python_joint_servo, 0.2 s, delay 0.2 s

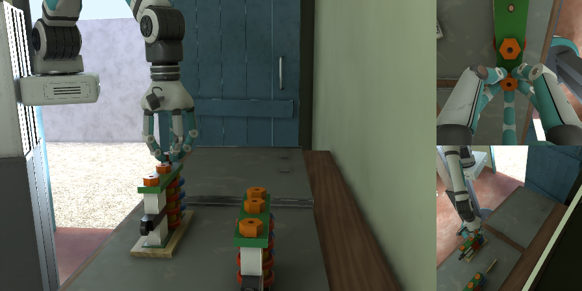R joints 64 40 93 0 47 -168, 314 -521 164, 0 0 -100, -25 97 0, 23, tips 0 -19 146, 18 -6 146, 12 16 146, -12 16 146, -19 -6 146. Torso joints 771. Base. Camera 213 -1340 358, 24 95 -22, 97 -25 -3
arm.servo_j([1.115, 0.699, 1.624, -0.004, 0.823, -2.937])
arm.gripper.move(0.023)
arm.move_thumb(0.000, -0.019, 0.146)
arm.move_index(0.018, -0.006, 0.146)
arm.move_middle(0.012, 0.016, 0.146)
arm.move_ring(-0.012, 0.016, 0.146)
arm.move_little(-0.019, -0.006, 0.146)
torso.move(0.771)
base.move(0.000, 0.000, 0.000)

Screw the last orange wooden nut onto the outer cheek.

arm.servo_j([1.115, 0.713, 1.622, -0.004, 0.810, -2.911])
arm.gripper.move(0.009)
arm.move_thumb(0.000, -0.012, 0.142)
arm.move_index(0.007, 0.000, 0.140)
arm.move_middle(0.005, 0.005, 0.140)
arm.move_ring(-0.004, 0.006, 0.140)
arm.move_little(-0.008, -0.002, 0.140)
